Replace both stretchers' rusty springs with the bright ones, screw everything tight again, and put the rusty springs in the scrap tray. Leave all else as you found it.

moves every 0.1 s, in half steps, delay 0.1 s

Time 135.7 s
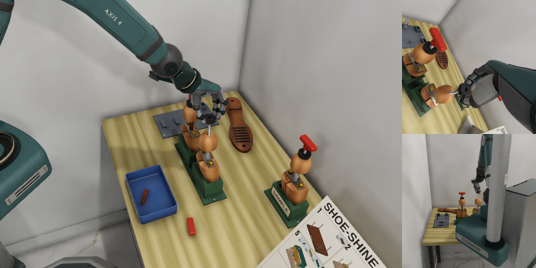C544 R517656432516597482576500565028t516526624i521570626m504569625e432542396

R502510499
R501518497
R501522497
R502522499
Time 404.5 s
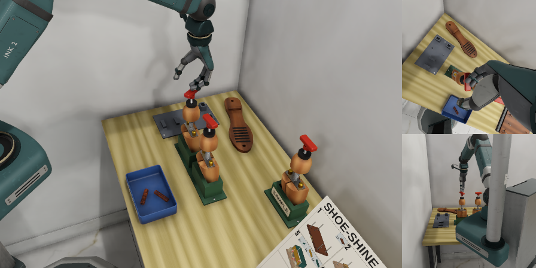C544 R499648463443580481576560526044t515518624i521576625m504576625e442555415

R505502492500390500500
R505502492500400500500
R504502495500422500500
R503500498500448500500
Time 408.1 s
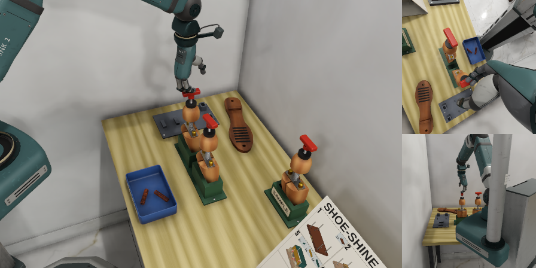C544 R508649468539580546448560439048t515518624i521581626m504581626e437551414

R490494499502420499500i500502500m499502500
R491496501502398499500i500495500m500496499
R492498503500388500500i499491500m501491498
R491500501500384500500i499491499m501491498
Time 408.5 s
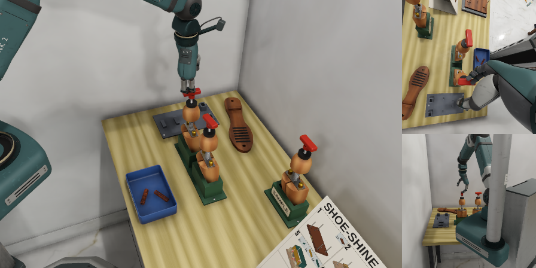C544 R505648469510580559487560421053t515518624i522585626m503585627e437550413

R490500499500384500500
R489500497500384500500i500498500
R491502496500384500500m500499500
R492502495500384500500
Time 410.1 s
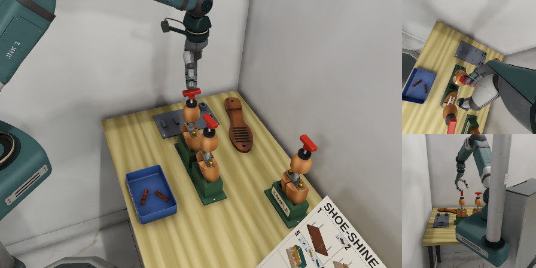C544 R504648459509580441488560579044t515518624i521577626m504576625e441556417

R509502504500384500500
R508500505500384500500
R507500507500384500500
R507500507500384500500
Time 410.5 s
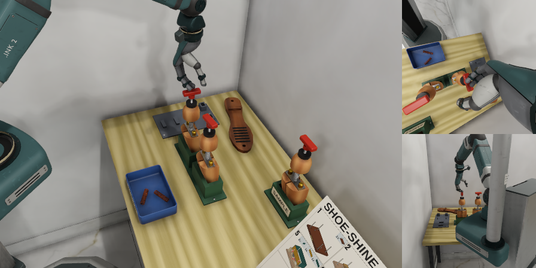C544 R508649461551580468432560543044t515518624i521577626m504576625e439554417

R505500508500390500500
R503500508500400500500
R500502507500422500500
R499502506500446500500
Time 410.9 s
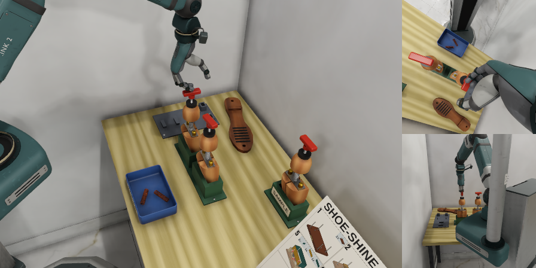C544 R509649464559580515423560481044t515518624i521577626m504576625e437552415

R499500503500472500500
hold
hold
R500508500
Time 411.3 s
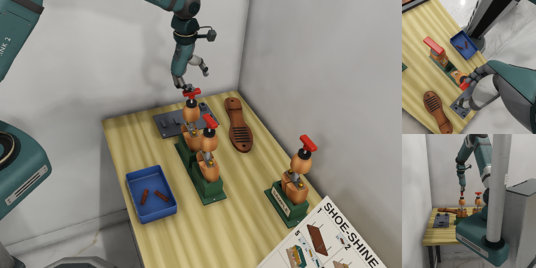C544 R508649466553580529430560462044t515518624i521577626m504576625e437551415

R500518500500502500500
R502520499500508500500
R502518499498518501500
R503518498500544500500m500503501
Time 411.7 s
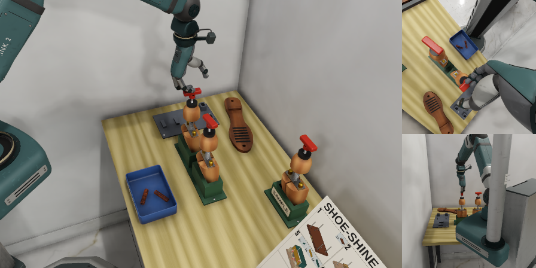C544 R508651465554580528429560463041t515518624i521573625m504574624e437552415

R504516495500572500500i500505500m500505502
R503514493500594500500m500507502
R501514494502610499500i500507500
R500516493501618497500i500507501m500508502
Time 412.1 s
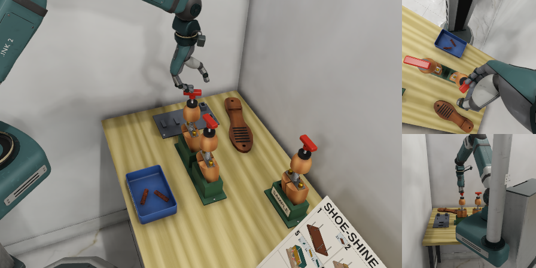C544 R508651463560580500420559499040t515518624i521573625m504572624e439554417

R497516492500618500500m500509503
R497516492500618500500i501507501m500510503
R496516493500618500500i501508501
R494518494500618500500m500509502
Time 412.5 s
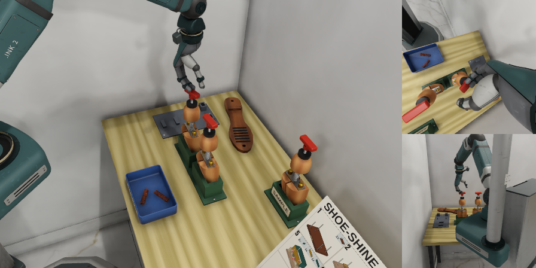C544 R506651461539580454448560560041t515518624i521574625m504574625e441556418

R495518496500618500500m500510502
R493518497498618501500i501508501
R493518500499618503500
R494518501499618503500i500509501m499510501
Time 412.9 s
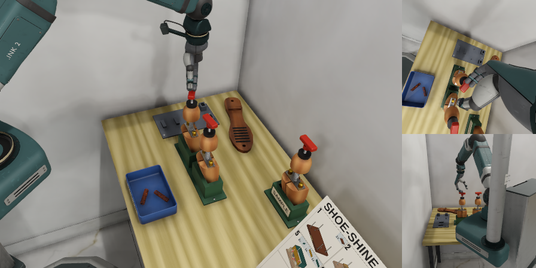C544 R503651460492580441512559580042t515518624i521575625m505574625e443557418

R492518503498618504500
R493518504498618504500m499511501
R494518506498618504500m499511502
R496518505498618504500i501510501
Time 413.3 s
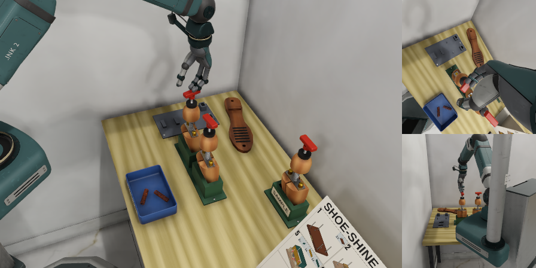C544 R500651463450581469569559543042t515518624i521575625m505575625e443556416

R497518507499618506500
R500518507499610506500
R499518506499596506500i501510501m498511502
R496510505498566504500
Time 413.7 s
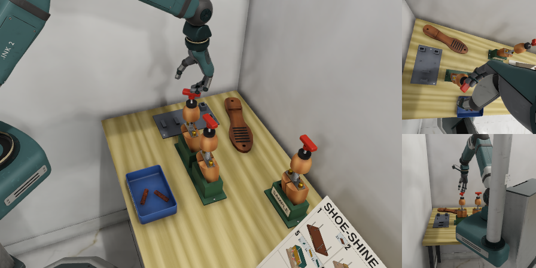C544 R501651466444581517578559479043t515518624i521575625m505576625e441554413

R493502507498538504500
R496494505498518504500
R500486500i501507500
R503488498i501503500m500503500
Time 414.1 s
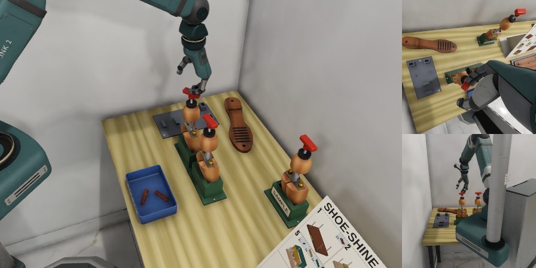C544 R500649468451580535566560455049t515518624i521581626m503582626e439552413

Ri500495499m501495499
Ri499492499m501492498
R500502500500502500500m501492499
Ri499496500
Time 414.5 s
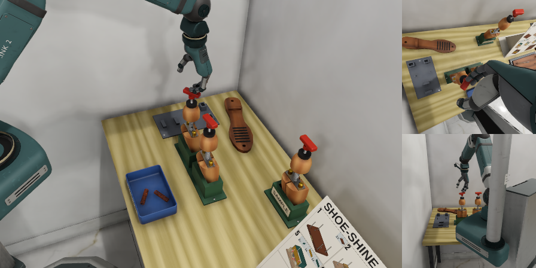C544 R501648467451580535565560454048t515517624i522580625m504581626e439552413

Ri500498500
R500500500500496500500
R500502500504482495500
R503502501507464489500
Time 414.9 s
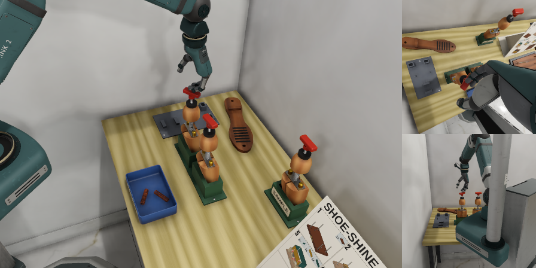C544 R501648467451580535565560454044t515518624i521576625m504577626e439552413

R504504500510442478500
R504504500510422468500
R503504501508412460500
R500502500503408456500
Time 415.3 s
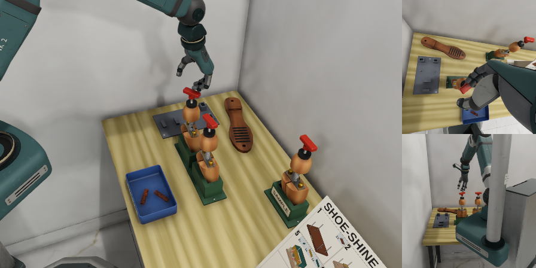C544 R502649467452586520586550489044t515518624i521576625m504577626e437549410

R499504498498408452500
R497504499493410448500
R496506498488412444500
R494510499484418444500
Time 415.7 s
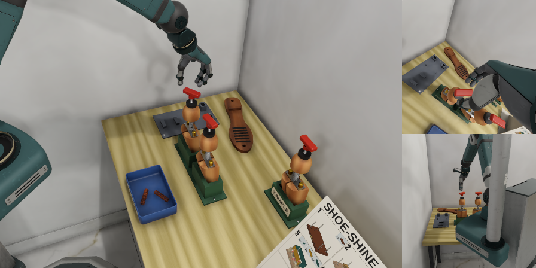C544 R503650466481598495584519550044t515518624i521576625m504577626e431544407

R494520499483432450500
R496530498486450459500
R499534498492474476500
R499534498497490492500
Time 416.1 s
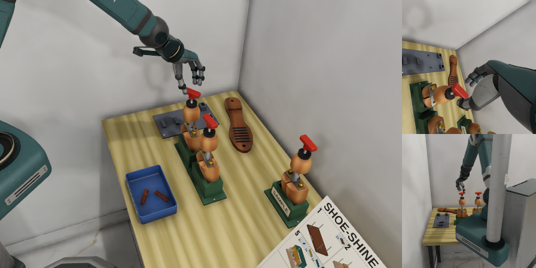C544 R503654465523596485553501585044t515518624i521576625m504577626e428543407

R500522500
hold
R498500501
hold
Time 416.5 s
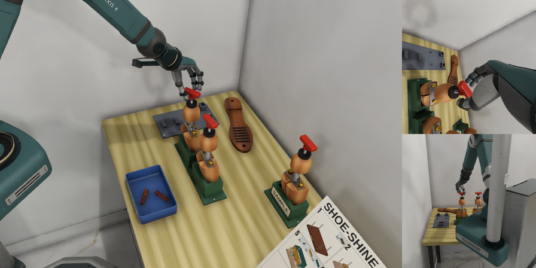C544 R504659464528595484549500587044t515518624i521576625m504577626e430544408

R500500500t500505500i500494500m500494500
Rt500511500i500488500m500488500
Rt500511500i500488500m500487500
Rt500511500m500492500
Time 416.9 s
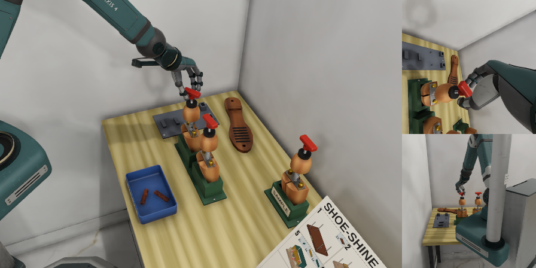C544 R503659465528595484549500587034t515522624i521571625m504571626e429544408

Rt500503500i500495500m500494500
R500500500500500500500t500503500
Rt501505499i500496499m500497499
Rt502519494i499489496m500494497
R500500500501502502500t503528488i499483493m500491495
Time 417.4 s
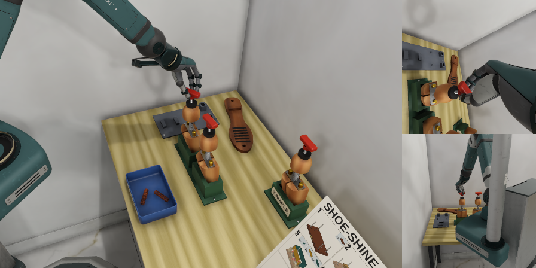C544 R503658465528595484549500587017t515530625i521562626m504562626e429544408

R502500499506514510500t502523491i499486495m500493497
R504500500513526518500t502521492m501492497
R506500499518536522500t502519493
R505500497519542523500t503518494i500488496
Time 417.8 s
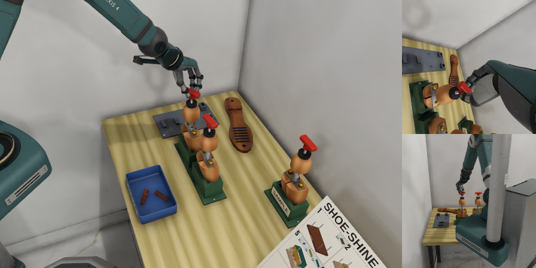C544 R504659465520597487558500582015t514532624i521561625m504562625e430544408

R504500495521542522500t503517495i500490497m500493498
R504500495523544521500t504516495i500491497
R504502495525544517500t505515496i499493498m500493498
R501502494527544516500t506515496i499494498m500494498
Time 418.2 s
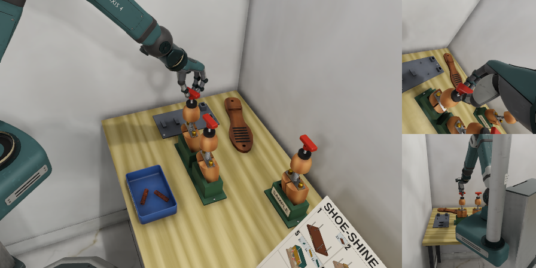C544 R504658465501600499580500560015t512531624i521559625m505562625e431545407

R500502493528544515500t507514496i499495498
R500504493529542513500t508513497i500496499
R500504493532542510500
R500504493534542509500t509514496
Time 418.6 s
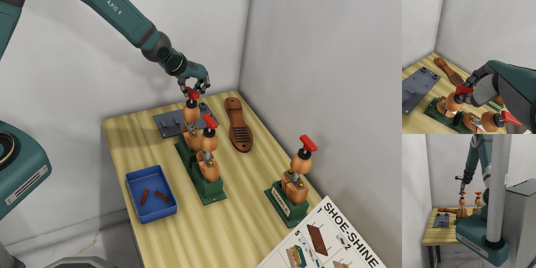C544 R504658465494598521595499532016t511531624i521559625m505564626e431544406

R499506491535540507500t510514496
R496508490538536504500
R496508490537532503500
R497506492532526502500t512514497i499495498m499489497
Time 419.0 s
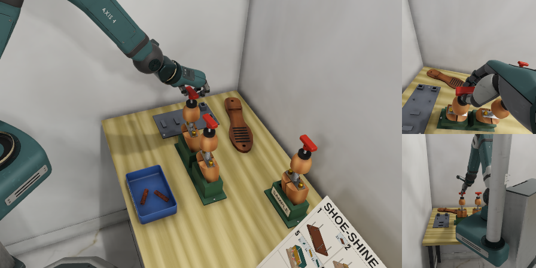C544 R504658464499588547600499504017t510531624i522559625m505566626e431544406

R500506496520516502500t512514496i499494497m499486495
Rt512514496i499493497
R502502496
Rt512514496i499491497
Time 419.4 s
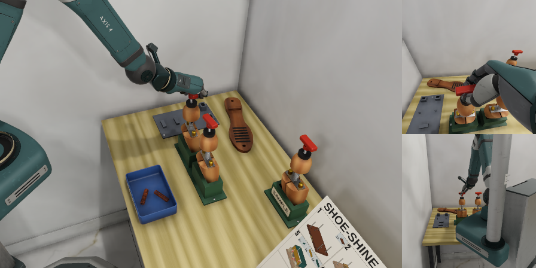C544 R504659464505580559600500492017t511532623i522561625m504567627e432545406

Rt510511497i499492498m500489496
Rt503504499i500497499m500496499
Rt500499500i500501500m500501500
Rt500497500i500504500m500503500
Rt501495500i500505500m500505499
Rt503482501i500518500m501515498
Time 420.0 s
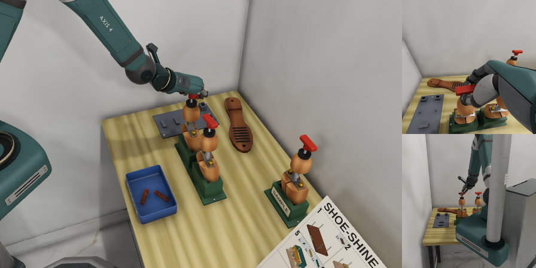C544 R504659464504580559600501492022t510530623i522564625m503569628e432545406

R502498496t504470501i499528500m501525497
Rt503475501i499525500
Rm500512499
Rm500503500
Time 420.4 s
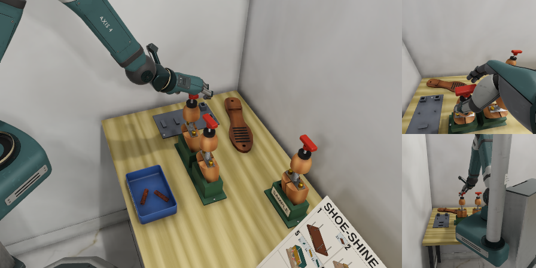C544 R504659464505580559600500491074t514503625i521591626m504593625e432545406

hold
hold
R500496500t501500500m500499500
R500480500
R499462498
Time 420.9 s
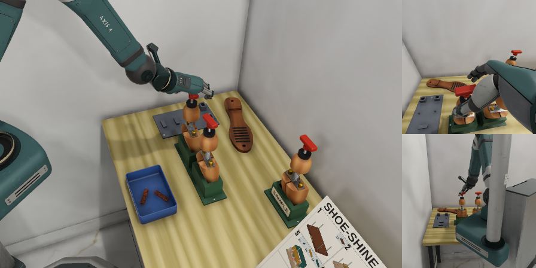C544 R504658464505580559600500491078t515500625i521593626m504594625e432545406

R497452488494498499500
R495452473489494497500
R489458448480490494500
R484466425470486493500
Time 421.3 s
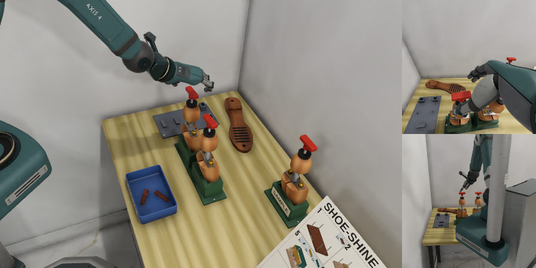C544 R503648459505584555600498494078t515500625i521593626m504593625e425540401

R478468405462482496500
R477466394457480496500
R478466389457478496500
R478468389458478498500
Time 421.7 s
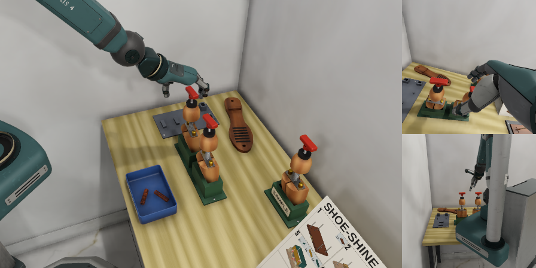C544 R499642438503595530599494509078t515500625i521593626m504593625e413534390

R480472397461480501500
R484474411466482502500
R488482432476486503500
R493488450483492503500
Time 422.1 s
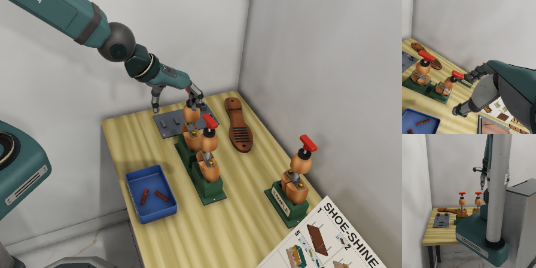C544 R494636417501600506597498524078t515500625i521593626m504593625e401531383

R497494473491496501500
hold
R501500497
hold
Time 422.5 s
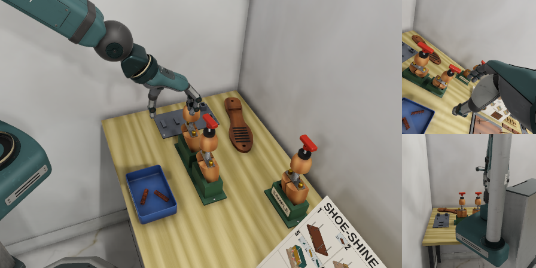C544 R494635413500600500596500527078t515500625i521593626m504593625e398531381

hold
hold
hold
hold
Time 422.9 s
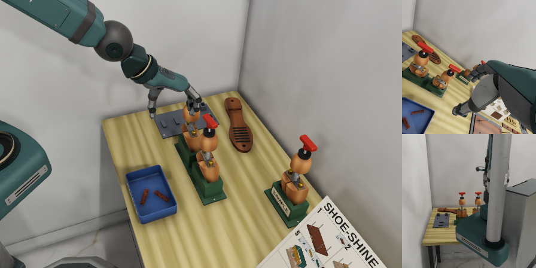C544 R494635412500600500596500527078t515500625i521593626m504593625e398531381

hold
hold
hold
hold
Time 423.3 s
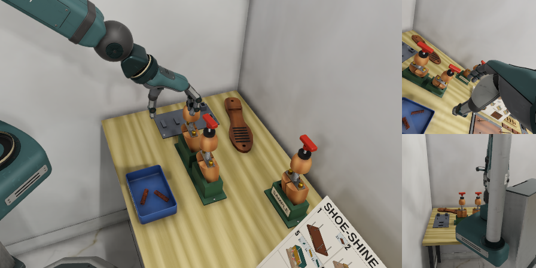C544 R494635412500600500596500527078t515500625i521593626m504593625e398531381

done
